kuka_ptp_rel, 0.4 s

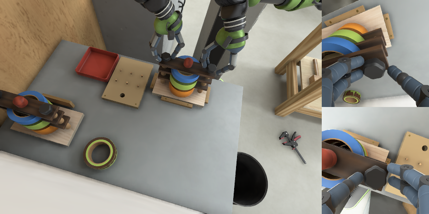R joints -10 -4 106 42 -108 61, 428 -68 1010, 22 18 -96, 71 -71 3, 37, tips 0 -28 146, 12 27 147, -12 27 147. L joints -40 -15 115 -42 -108 -59, 368 95 1011, 28 -5 -96, 9 100 -3, 36, tips 0 27 145, 12 -26 147, -12 -26 146. Torso joints 832. Base. Camera 820 149 1521, -38 -20 -91, -58 82 6

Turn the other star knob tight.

L: PTP_REL {A1 -0.09, A2 0.44, A3 -0.35, A4 -0.26, A5 -0.61, A6 -0.13}
L: GRIP(36.9)
